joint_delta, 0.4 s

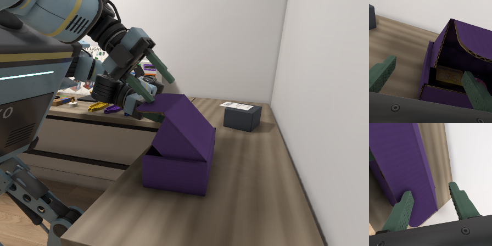R joints 149 15 -93 111 68 -89 7, 533 0 1003, 71 1 -70, 70 0 71, 56. L joints 98 36 -79 139 -2 -104 84, 522 131 901, 95 4 -30, 5 -100 4, 103. Torso joints 292. Base. Camera 708 -478 1096, -22 92 -32, 97 24 4

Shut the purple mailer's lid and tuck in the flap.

R499500499499498501500501 L508625621542747539468500 B500500500
